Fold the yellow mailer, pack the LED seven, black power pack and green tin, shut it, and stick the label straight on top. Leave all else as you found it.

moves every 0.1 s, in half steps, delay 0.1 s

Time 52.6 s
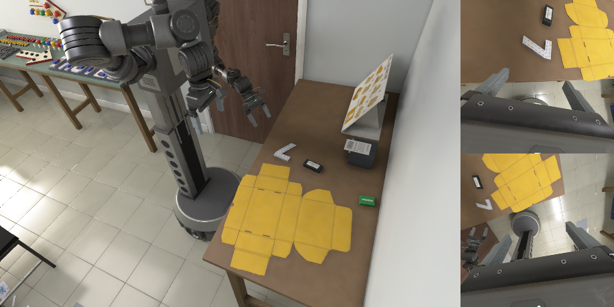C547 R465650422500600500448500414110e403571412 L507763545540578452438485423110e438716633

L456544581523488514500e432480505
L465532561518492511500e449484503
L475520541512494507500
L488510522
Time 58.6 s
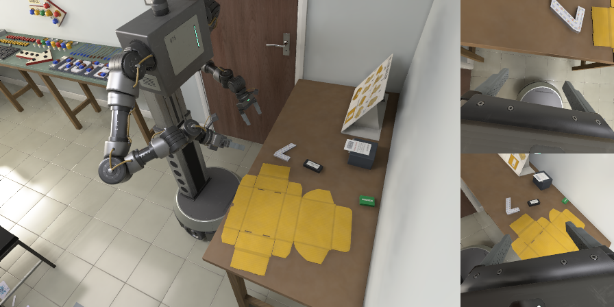C547 R481719460580559514543461418110e370697421 L499770559536587466445491417110e427712634

R498566508536550503500e454590635
R480582499537554510500e446578647
R459596491535556516500e440564656
R437608489534558521500e436548661
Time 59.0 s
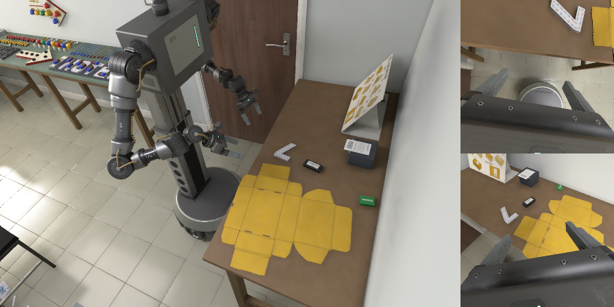C547 R480732461580560502513484402110e360712447 L500770559536587466445491417110e427712634

R417614494530558527500e437530659
R401612500527554530500e441512650
R391608506525548531500e446500639
R392594510521542530500e455492623
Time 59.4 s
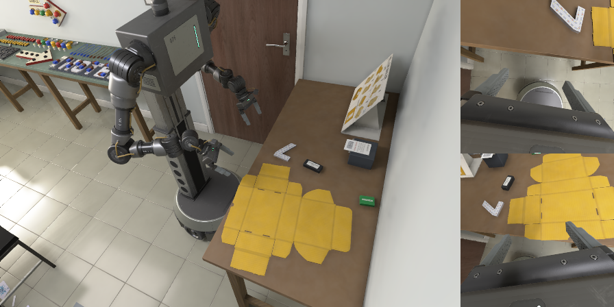C547 R466751461568572489482502402110e351716469 L499770559536587466445491417110e427712634

R401580515518536527500e464486602
R417560515515528523500e474486580
R441540511508518515500e484488554
R465522505504510509500e492494531
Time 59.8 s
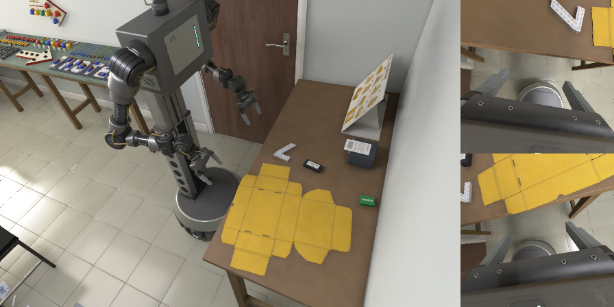C547 R445768463550585484456509411110e343713492 L499770559536587466445491417110e427712634

Re499498512
hold
hold
hold
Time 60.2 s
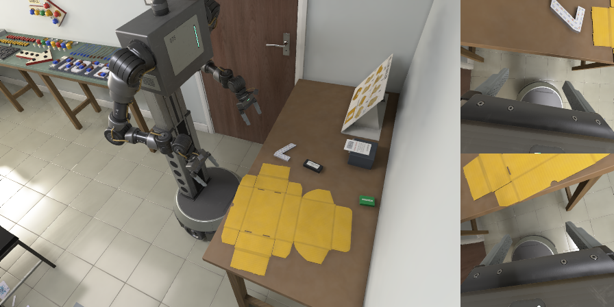C547 R442770464547587484453509412110e342712493 L500770559536587466445491417110e427712634

B500500496
B500500489
B500500479
B500500470
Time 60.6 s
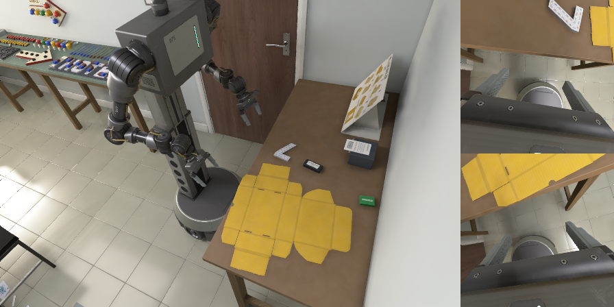C547 R440770463546587482450509414110e341712495 L500770556535587465442491419110e429712633

R498500499 B500500460
L501500498 B500500452
B500500445
B500500439
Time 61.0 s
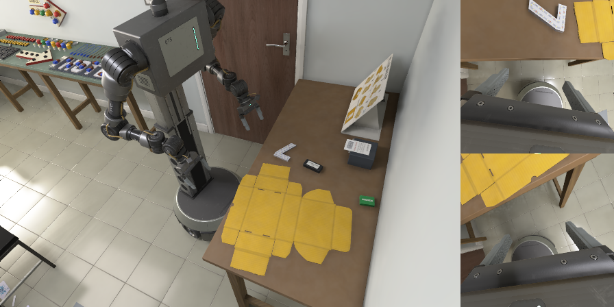C547 R429770460544587477441509420110e336712502 L500770545531587461433491426110e437712631

B500500432
B500500428
B500500424
L498500499500502500500 B500500420
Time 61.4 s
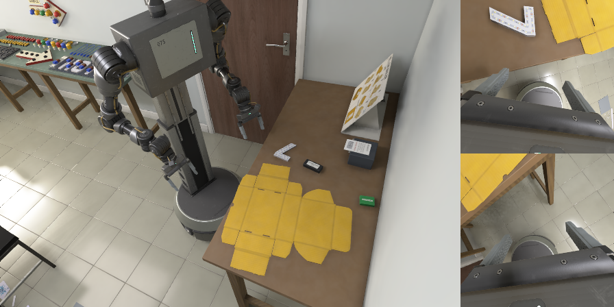C547 R408770457537587468424509436110e325712521 L496770524521587455418491444110e456712620

B500500418
B500500418
B500500417
R498500501 B500500419
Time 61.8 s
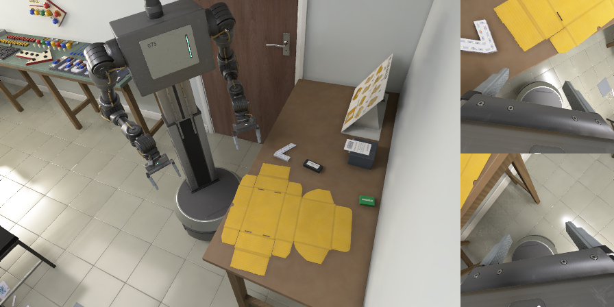C547 R385770459528587459410509456110e321712542 L487770502509587451406491466110e472712606

B500500422
R500500500 B500500425
B500500429
B500500435
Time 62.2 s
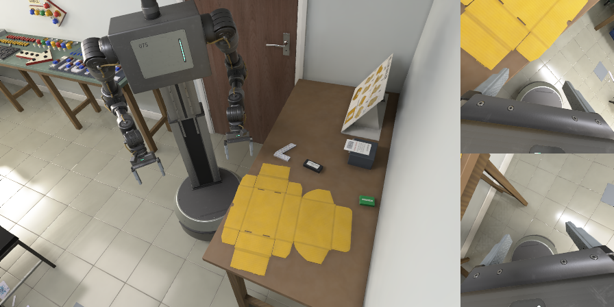C547 R365770467519587454403509477110e321712561 L474770486498587450401491488110e483712590

B500500441
B500500449
B500500457
L502500501 B500500465
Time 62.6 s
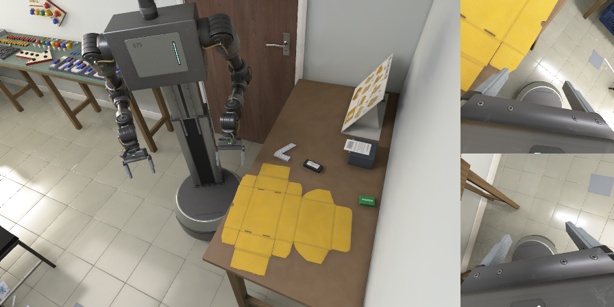C547 R352770474511587452401509493110e324712575 L463770476490587451401491504110e488712577

B500500474
B500500484
R502500499 L502500501500498500500 B500500493
B505500499
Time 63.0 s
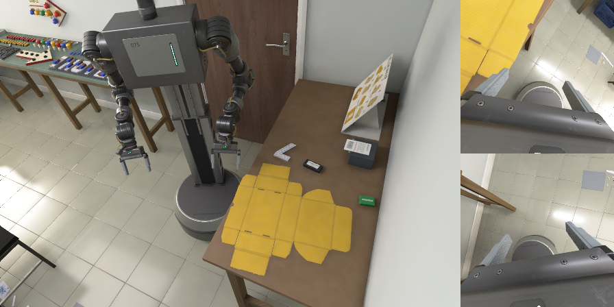C547 R348770477508587451400509498110e325712579 L459770473488587452401491509110e490712573

B513500500
B524500501
B534500501
B543500500
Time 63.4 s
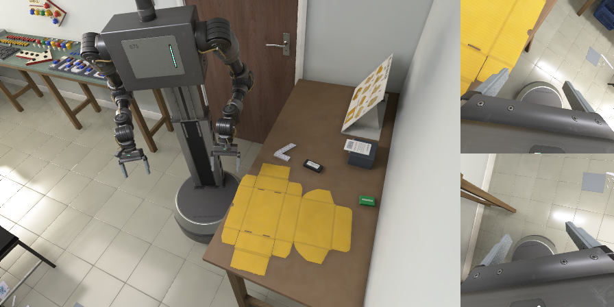C547 R348770469508587451400509498110e325712570 L459770465488587451401491508110e489712564

B550500500
B557500500
B563500500
B566500500
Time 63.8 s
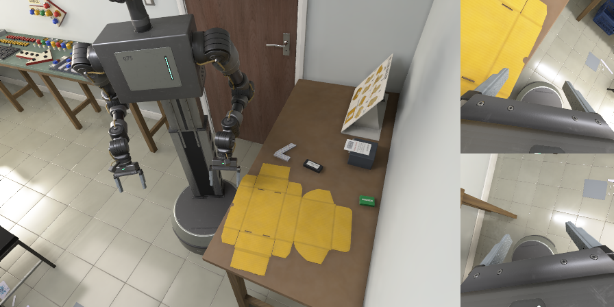C547 R347770448508587451400509498110e325712553 L458770444488587452401491508110e488712547

B568500500
B569500500
B567500500
B565500500
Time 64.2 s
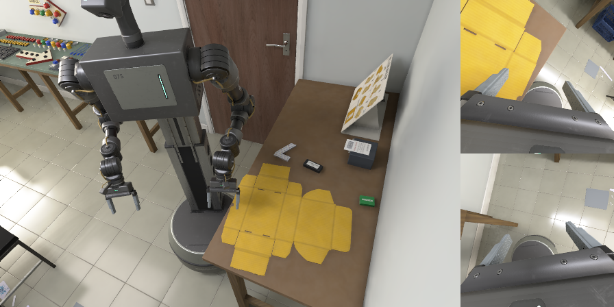C547 R346770415508587451400509498110e323712517 L457770411488587452401491508110e487712511

B561500500
B555500499
B547500499
B540500500
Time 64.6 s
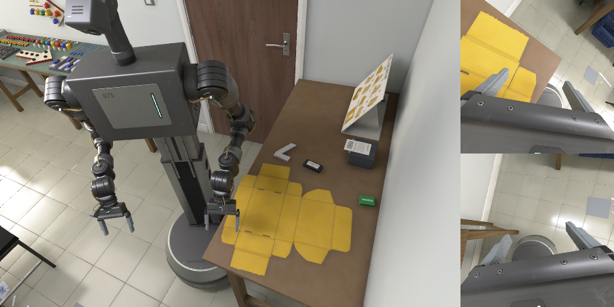C547 R345770390508587451400509499110e322712493 L456770386488587452401491508110e486712487

B530500500
B520500500
B510500500
B503500503
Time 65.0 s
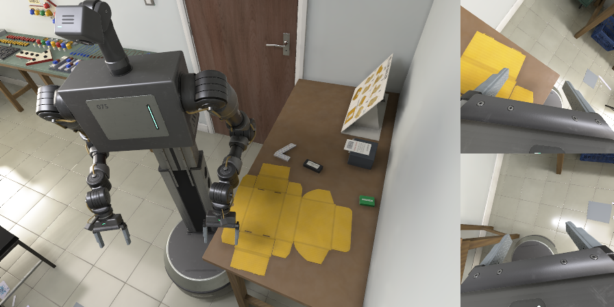C547 R345770381508587452400509499110e322712484 L456770377488587452401491508110e486712478

B500500509
B499500517
L500500500 B499500525
B500500533
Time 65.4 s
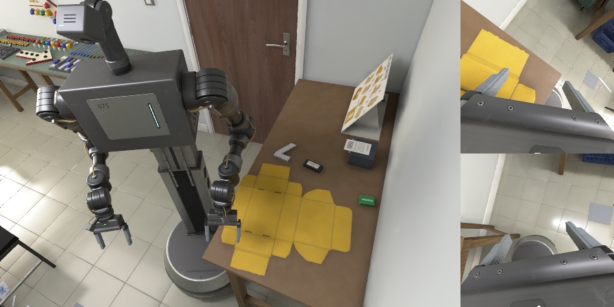C547 R348770379511587452401509494110e321712480 L459770380490587451401491504110e485712481

R501500498 B500500541
B500500548
L501500502 B500500554
B500500560
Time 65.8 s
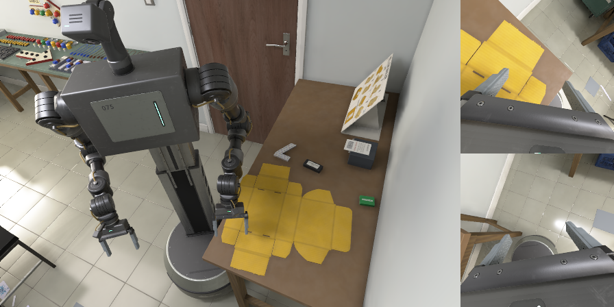C547 R359770372517587454402509481110e318712468 L469770388497587450401491490110e480712492

B500500566
R502500499 B500500570
B500500574
B500500577
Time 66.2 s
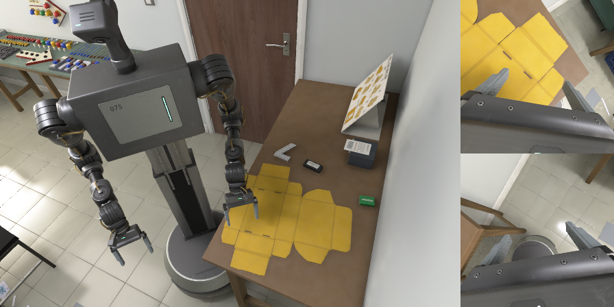C547 R375770365525587457407509463110e317712455 L480770401506587451404491473110e474712504

B500500581
B500500584
B500500584
B500500584
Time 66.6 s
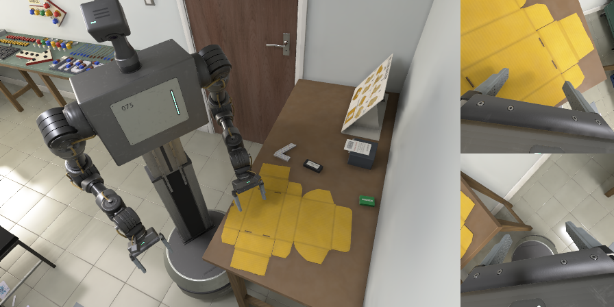C547 R400770361536587466421509439110e321713429 L491770424519587454415491448110e456712523

B500500584
B500500584
B500500581
B500500578
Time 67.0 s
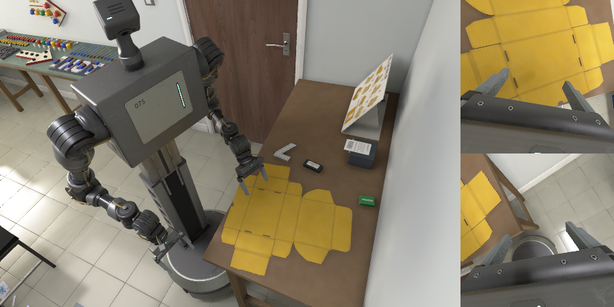C547 R423770363543587476438509422110e330713410 L496770447530587460431491428110e438712534

B500500575
B500500571
B500500566
B500500560
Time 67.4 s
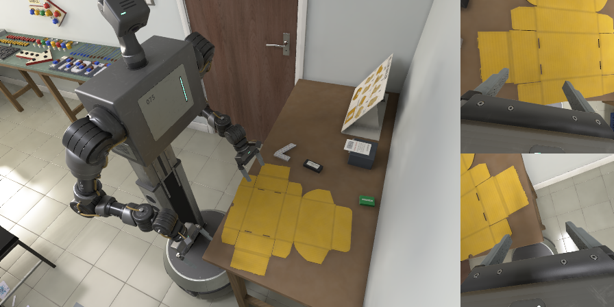C547 R442770370547587485456509411110e341713396 L496770467537587467448491415110e420712539

B500500554
R498500499 B500500548
B500500541
B500500533
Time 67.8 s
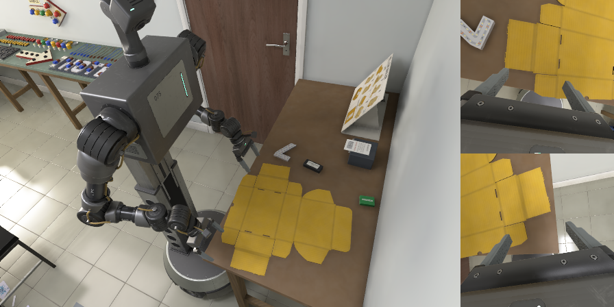C547 R454770376549587492470509405110e350713387 L493770480542587473460491409110e408712541

B500500525
B500500517
R498500499 L501500498 B500500509
hold
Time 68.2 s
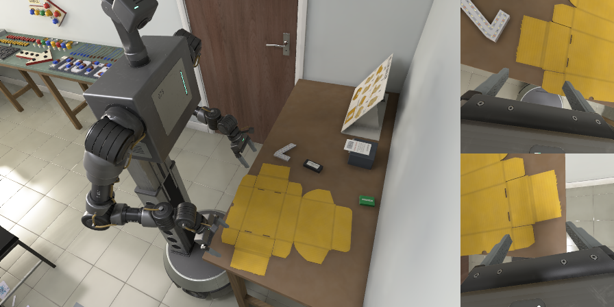C547 R458770379549587495475509404110e354712384 L491770485543587475466491407110e403712541

hold
hold
R499514496500502508460 L511510457505508503482
R500528494500504516460 L523520415510518509500
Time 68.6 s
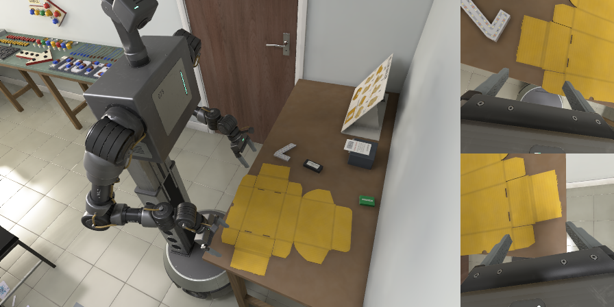C547 R458771379548588495475508404110e355713384 L492771483542587476464491407110e404713538

R501536490500504523460 L532524387513524512500
R503538488500504525460 L533524383515524512500
R501538490500504525460 L532524387513524512500
R500540494500506523473 L529526390514524510500
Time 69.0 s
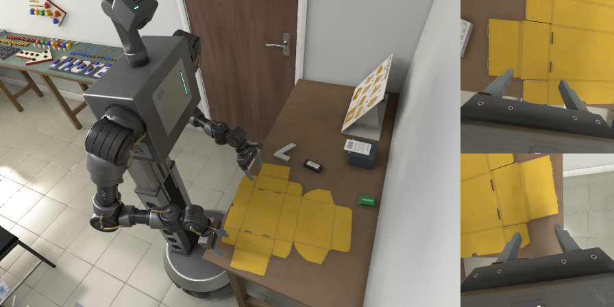C547 R458778377534594494471504404053e362717384 L498776461532592478450496413092e423722524

R499546498500506516500 L529524392514522510500
R499552498497506510500 L528526394514522510500
R499548496498504506500 L525546407510518511500
R499538496 L518564426508516508500
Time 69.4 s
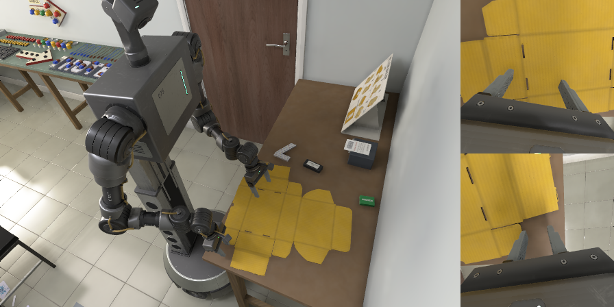C547 R458788376525596491467500406040e368719381 L504782441523596483439500421092e441724508

R498528499499502502500 L509564459
R497520503 L504546486
R499510504500502500500 L499524502
hold
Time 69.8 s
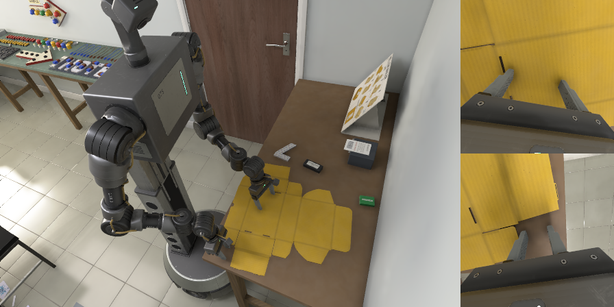C547 R458791376525596491466500406039e369719382 L505790435520596483435500424092e443724500

R499508502
hold
hold
R503504513 L499514504
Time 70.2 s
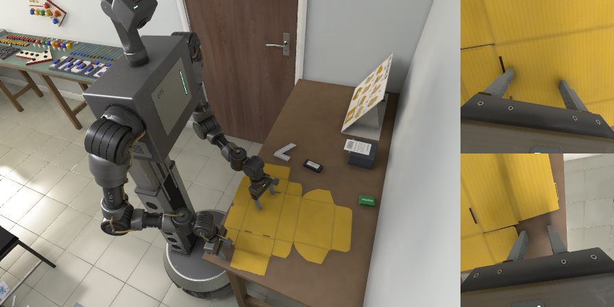C547 R458791376525596491466500406040e369719382 L505790435520596483435500424092e443724500

R506502524 L499516504
R508502525
R507500514
R506492510
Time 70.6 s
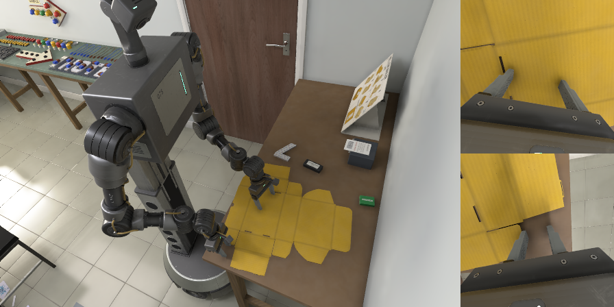C547 R458791379524597491465500406039e370719381 L505790435520596483435500424092e443724500

R506482510
R508466515
R511454522
R515448535505496491500
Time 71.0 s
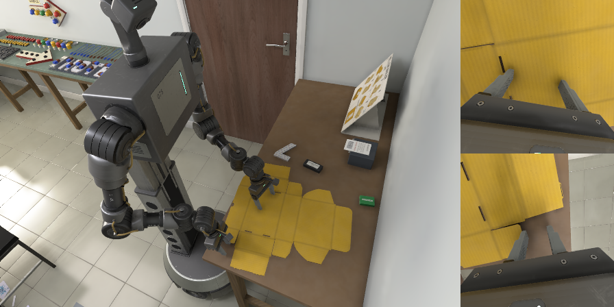C547 R458787380524597490465499406039e370719379 L505790435520596483435500424092e443724500

R522450549508492479500
R528464565510488472500
R534486582512488472500
R504500501500500500500 L504502501500500500500
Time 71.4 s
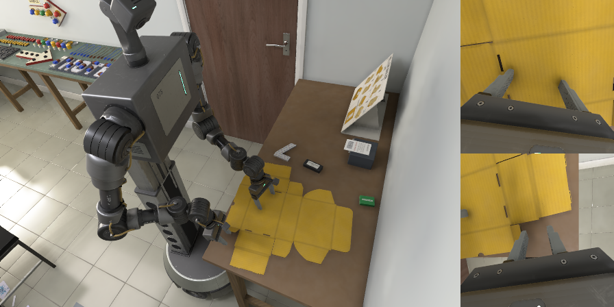C547 R461778388536593496471507405039e367718377 L505790436520597483435500424091e442724500

hold
hold
R499500496
hold
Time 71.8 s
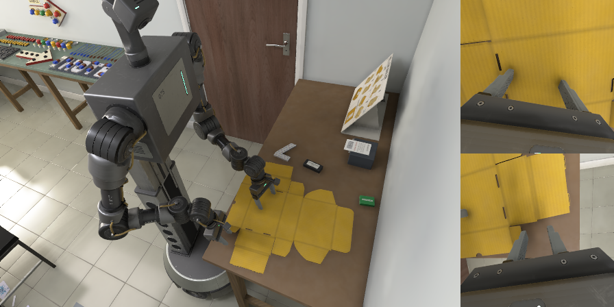C547 R461779386534594495470506405040e367718378 L506790435520597483435500424092e443724500

hold
R499500498
R491500481499504504500 L500508500
R482504468498506506500 L500514500
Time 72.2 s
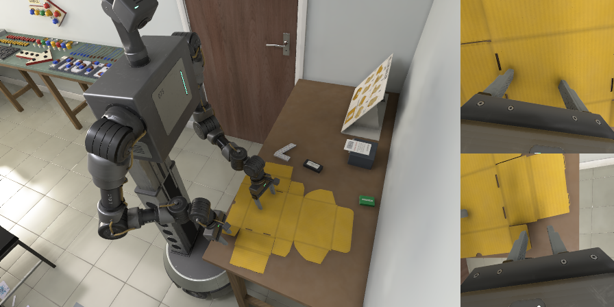C547 R461778385534594494469505405040e366718378 L506790436520596483435500424092e443724500

R484524473498506506500
R494544492498504506500
R506538510
R513516522
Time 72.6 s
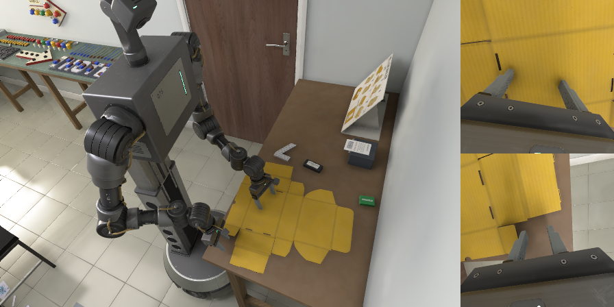C547 R459784383530595492466503406040e367718379 L506790436520596483435500424092e443724500

R514488533501498496500
R518470542505496489500
R525468562507494483500
R531478579509494482500
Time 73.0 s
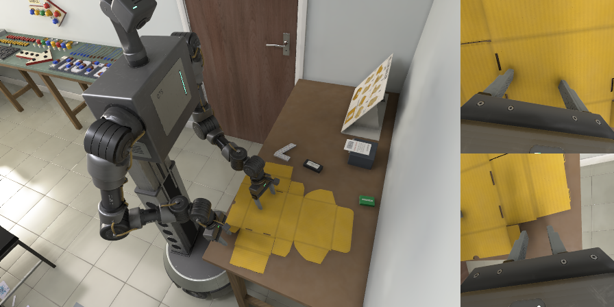C547 R461780388535594494467506406039e368718377 L506790436520596483435500424092e443724500

R534496582507494489500
R533514579506496500500
R528534572503500511500
R524544558501504519500
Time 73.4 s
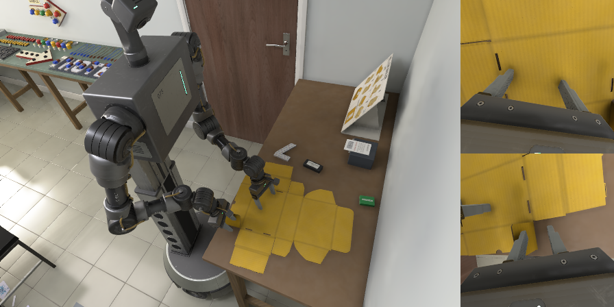C547 R467781404539592499471512405040e372720383 L506790436520596483435500424092e443724500

R516542540497504520500
R510532523498502516500
R504520507
R502502501499500502500
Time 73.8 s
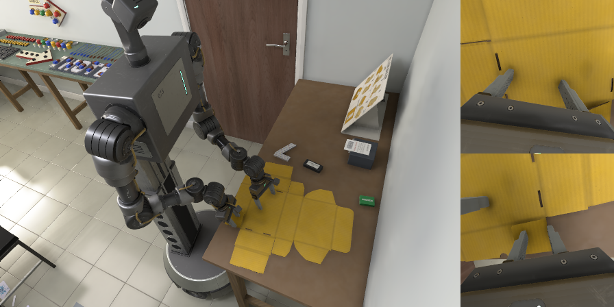C547 R469788411528596497468507406040e384723390 L506790436520596483435500424092e443724500

R500466494504498486500
R499430487507494473500e440488468
R498404477508494469500e431484457
R503398464503494472500e451484452
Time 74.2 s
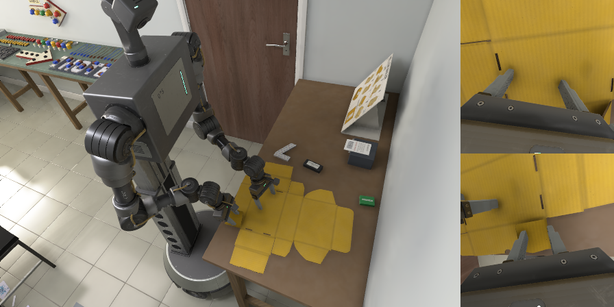C547 R469777409541591501471514405040e376721385 L506790436520596483435500424092e443724500

R527424439498500485500e495494457
R547462415490504499500
R564490401487506509500
R569504398487508511500
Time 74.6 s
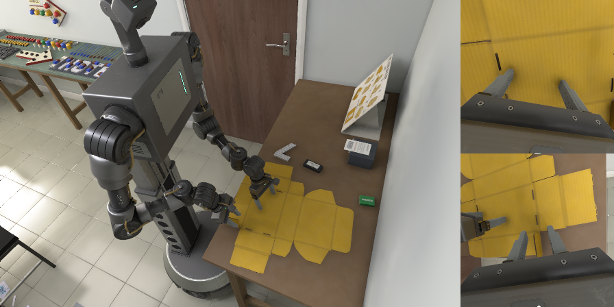C547 R474767397545589498471512405040e377721379 L506790436520596483435500424092e443724500

R569514403489508511500
R571522405491506512500
R575534414494504513500
R578546426499502512500
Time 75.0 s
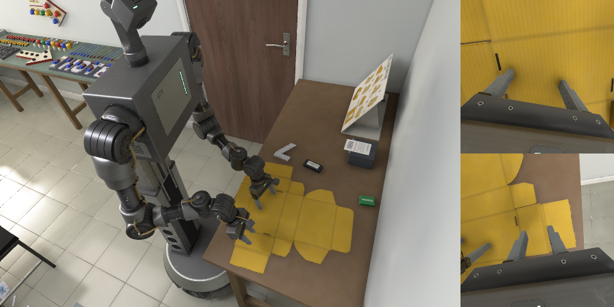C547 R489771377537592489467502406040e393724382 L506790436520596483435500424092e443724500

R580554434503502513500
R579558438503502513500
R569564444503502513500
R558570453501504513500
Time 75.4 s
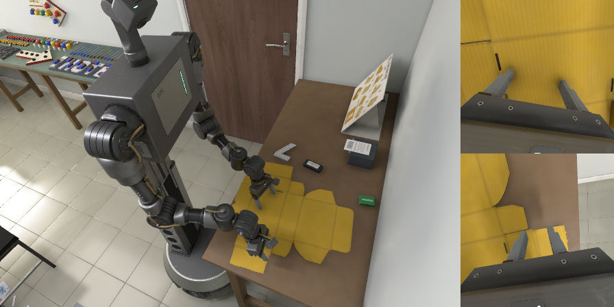C547 R504783365528595490465501406040e414723387 L506790436520596483435500424092e443724500

R534558472500506508500
R514540487499506504500
R501520496
R501508498
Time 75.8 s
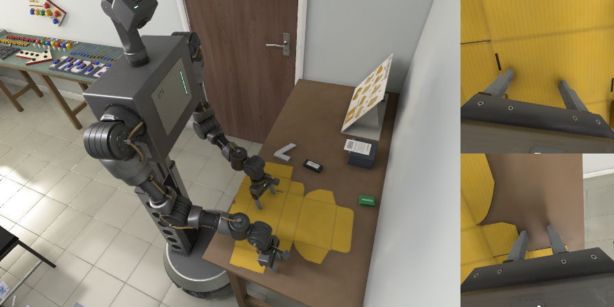C547 R508791361524597490462500407040e422722386 L506790436520596483435500424092e443724500

hold
hold
R507502512
R510502523
R510500523
